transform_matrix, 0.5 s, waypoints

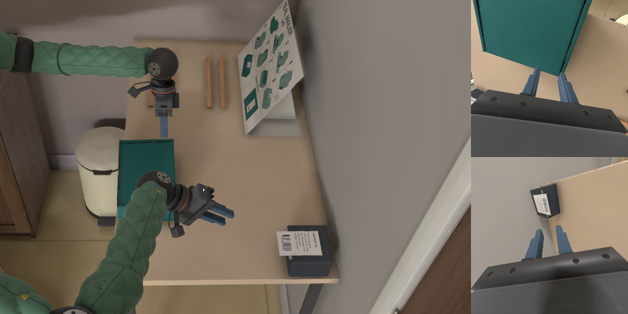R 864 -75 954, 83 -6 -55, -55 3 -83, 26. L 730 273 926, -1 -25 -97, 2 97 -25, 36. Camera 679 -882 2097, 16 65 -74, 99 -14 8
right matrix: -0.067 -0.550 0.832 0.864 -0.998 0.032 -0.060 -0.075 0.006 -0.834 -0.551 0.954; gripper: 0.026
left matrix: -1.000 0.023 -0.011 0.730 0.025 0.967 -0.254 0.273 0.005 -0.254 -0.967 0.926; gripper: 0.036

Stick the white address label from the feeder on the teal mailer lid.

right matrix: -0.081 -0.342 0.936 0.981 -0.997 0.025 -0.077 -0.099 0.003 -0.939 -0.343 0.871
left matrix: -1.000 0.023 -0.012 0.731 0.025 0.967 -0.254 0.273 0.005 -0.254 -0.967 0.926
